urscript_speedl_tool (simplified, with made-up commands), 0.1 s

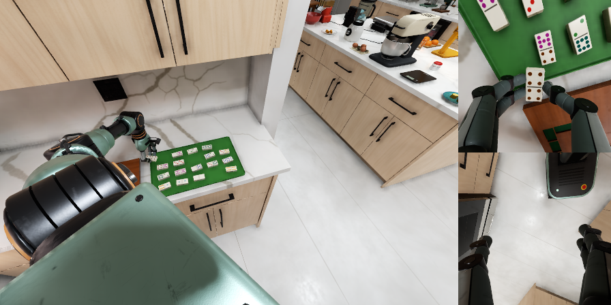R 323 664 -118, 8 99 -6, -73 10 68, 126, tips 0 -75 146, 12 74 147, -12 74 147. L -388 719 577, 0 100 0, -8 -1 -100, 23, tips 0 20 146, 12 -20 147, -12 -20 146. Base. Head 40 50. Camera 783, 0 76 65, 100 0 0

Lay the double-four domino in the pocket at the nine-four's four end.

right: speedl(in_tool([0.000, -0.008, 0.003, 0.00, 0.00, 0.00]), a=5)
right: rq_move(0)
right: set_thumb([0.000, 0.000, 0.000])
right: set_index([0.000, 0.000, 0.000])
right: set_middle([0.000, 0.000, 0.000])
left: speedl(in_tool([0.005, 0.006, -0.006, 0.00, 0.00, 0.00]), a=5)
left: rq_move(239)
left: set_thumb([0.000, 0.000, 0.000])
left: set_index([0.000, 0.000, 0.000])
left: set_middle([0.000, 0.000, 0.000])
set_base([0.010, 0.027, 0.09])
set_head([0.00, 0.00])
